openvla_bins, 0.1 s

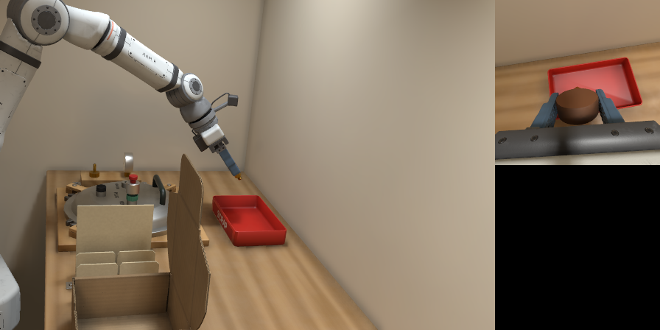R -38 3 1470, 49 79 36, 21 30 -93, 55. Camera 615, 11 -94 -31

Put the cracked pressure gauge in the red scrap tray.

135 137 131 130 131 125 104
